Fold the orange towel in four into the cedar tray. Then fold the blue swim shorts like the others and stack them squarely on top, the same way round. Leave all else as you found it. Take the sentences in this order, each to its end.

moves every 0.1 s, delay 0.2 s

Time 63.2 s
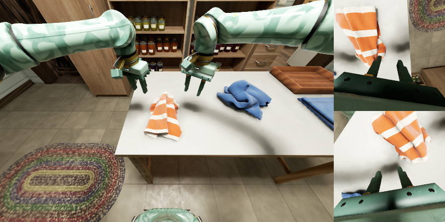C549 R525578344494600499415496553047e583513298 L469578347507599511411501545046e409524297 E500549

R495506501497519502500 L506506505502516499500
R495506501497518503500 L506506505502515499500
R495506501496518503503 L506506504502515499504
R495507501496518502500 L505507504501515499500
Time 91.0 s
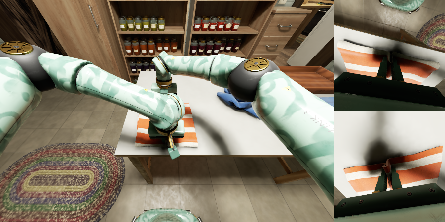C549 R496607349500600491600500502013e547537305 L498607304500599515400501498013e430530304 E500549

hold
R501503500 L499504499
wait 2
R500504500
L499503499
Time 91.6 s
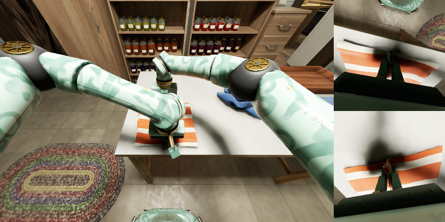C549 R496607349500600492600500502013e547537305 L498607304500599514400500498012e431530304 E500549

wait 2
R501499500 L499499499
R501494500 L499494499
R500488500 L499488499
R500483500 L500482499
R500481499 L500481499
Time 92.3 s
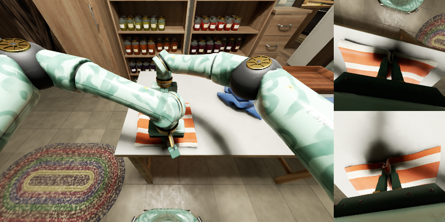C549 R496606349500600491600500502012e547536304 L498606304500599514400500498012e431529303 E500549

R500483499 L500484499
R500487500 L500488499
R500491500 L500491500
R500495499
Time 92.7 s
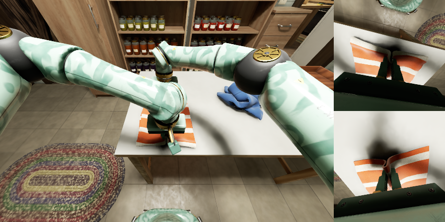C549 R496599349500600491600500502011e548532304 L498599304500599514400500498012e430523302 E500549

hold
hold
hold
R500494499 L500493498
R500487499 L500486498
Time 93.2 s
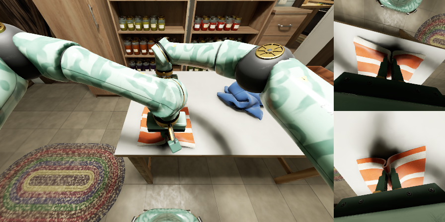C549 R496597349500600491600500502011e548530304 L498596304500599514400500498012e430522302 E500549

R500478498 L500479497500501500500
R501473498 L499474497
R501470498 L499471498
R502470499500501500500 L499471499500501500500
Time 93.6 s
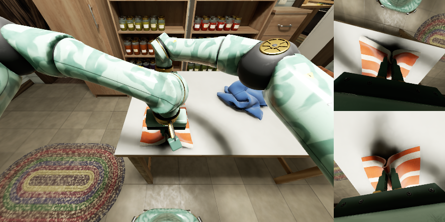C549 R496593349500600491600500502011e548527304 L498593304500599514400500498012e429518301 E500549

R504470500500505500500 L497470500500504500500
R506469500500509500500 L495469501500508500500e488490494
R508469500499512500500 L492470502500511500500
R510471501499512500500 L490472503500512500500
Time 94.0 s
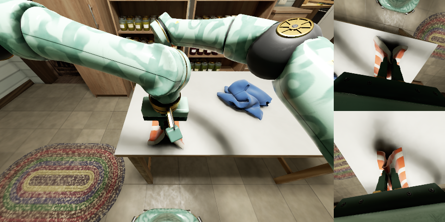C549 R497581348500600492600500501011e549520302 L497581303500599514400500500012e427510298 E500549

R511479502500513500500 L489479504500513500500
R511486502500513500500 L490485506500513500500
R511490502499514500500 L490490507500514500500
R511492502499515500500 L490493509500515500500
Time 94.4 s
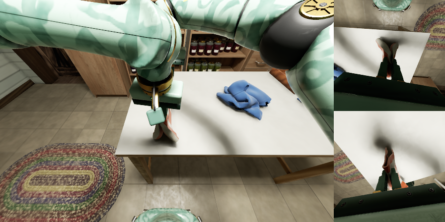C549 R501569350498600491598500482011e551515301 L493569305503599514402501518011e420508296 E500549

R511494502500515500500 L490494510500515500500
R511495502500515500500 L490495512500515501500
R511495502499515500500 L490496512500515500500
R511496501499515500500 L490497513500515500500
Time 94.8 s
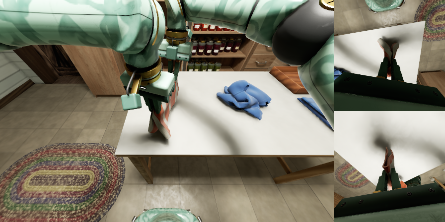C549 R505565351496600491593500462011e556513301 L489565309506599513408501538011e414512295 E500549

R511498501499515500500 L491498514501515500500
R510499500499515500500 L492498514501515500500
R510499499500515501500 L492499515500515500500
R509499499500515501500 L492499515500515500500
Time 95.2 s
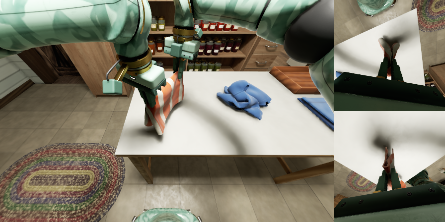C549 R510564351494599491583500443011e560512301 L485564314509599511418501557011e410516295 E500549

R509499500499515500500 L493499516501514500500
R509499499499515500500 L493500516501514500500
R508499498500515500500 L493500517500515500500e499516504
R508499499500515501500 L494499518500515500500e501514504
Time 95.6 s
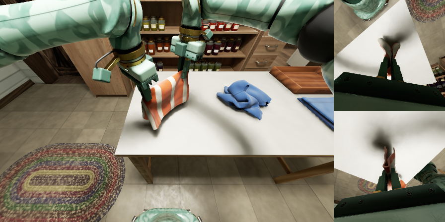C549 R514564352492599492568500427011e566512301 L481564321511599509432501573011e408521296 E500549

R506500499499515501500 L496499518500515500500
R505499499499515500500 L496499518501515500500
R505499498500515500500 L496500517501515500500
R505499498500515500500 L496500518501515500500
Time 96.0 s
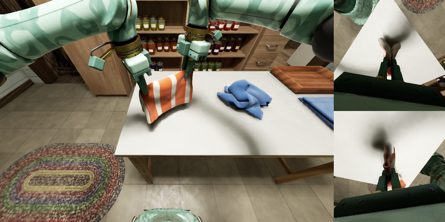C549 R517563351489599494551500414011e571512300 L478563328512599506449501586011e408526296 E500549

R504499497500515501500 L498499519501515500500
R504500497500515501500 L498499518501515500500
R503499497500515501500 L498499518501515500500
R503499496499515500500 L498500518500514500500
